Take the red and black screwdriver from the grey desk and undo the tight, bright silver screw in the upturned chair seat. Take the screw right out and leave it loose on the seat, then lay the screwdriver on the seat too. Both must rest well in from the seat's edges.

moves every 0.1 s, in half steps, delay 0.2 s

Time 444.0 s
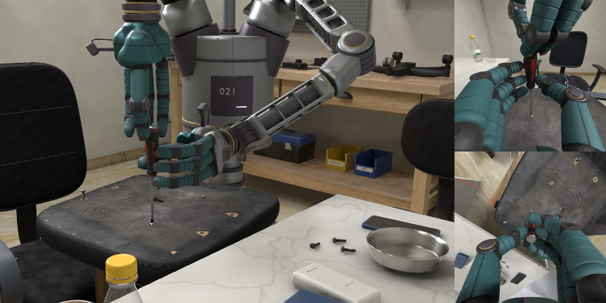C514 R452561556500600500499500600018t500479731i537507732m500525734r463521734e409436652 L459584559440501420420500560019t500526732i537472735m500479735r463483735e597525669

Lt500498499i500502499m500502499r500501499
Lt500495499i500503499m500504499r500501499
Lt500492498i500504499m500505499r500502498
Lr500503498
Lt500493498i500504499m500505498r500504498
hold
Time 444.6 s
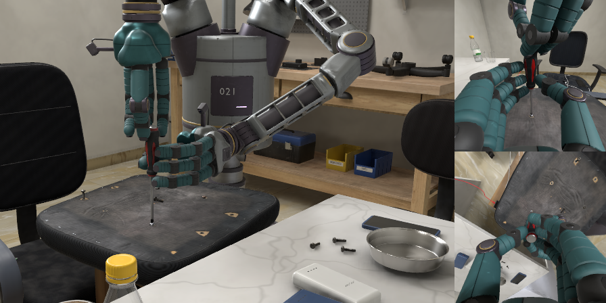C514 R452561556500600500499500600018t500479731i537507732m500525734r463521734e409436652 L459584558440501420420500560017t500525732i537473734m500479735r463485734e597525669

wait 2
R503500503500504500500t500505498m500495499r500494498
R504498504500514500500t500502500m500499500r500498500 Lt500495498i500503499m500504499r500503499
R505498509500546500500t500499500i500501500m500501500r500501500
R506496513500578500500t500499500i500502500m500501500r500501500e511492498
R508496515500594500500t500498499i500503500m500502499r500501499 Lt500497499
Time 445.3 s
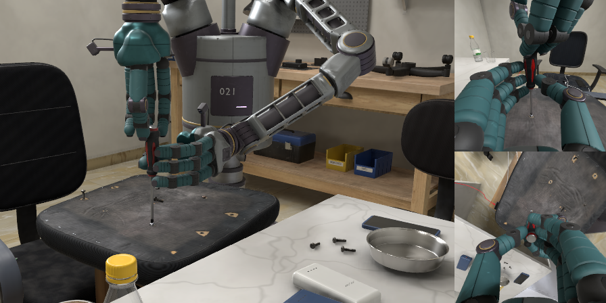C514 R453561556500600500515500599020t500478731i537507732m500526734r463522735e410434653 L459584558439501420420500561018t500524731i537472735m500479735r463485735e597525669

R509494513500596500500t500498499i500503500m500502499r500501499
R511494512501594501500t500494500i500510501m500506500r500506500 Lr500503499
R512494511500596500500t500489500i500519502m500511501r500508500
R512496511501598499500t500489501i500519502m500510501
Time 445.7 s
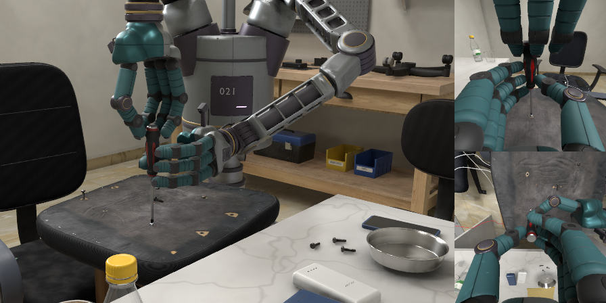C514 R454561559500600500577500564027t500474731i537511732m500530734r463525734e413429654 L459584559439501421421500561018t500525731i537473735m500479735r463485735e597525669

R511496509501598499500t500491500m500504500e527496492
R512494505503596500500t500498500i500506501m500498500
R513494502501596501500t500501500m500495500
R514494501500596500500i500502500m500495500
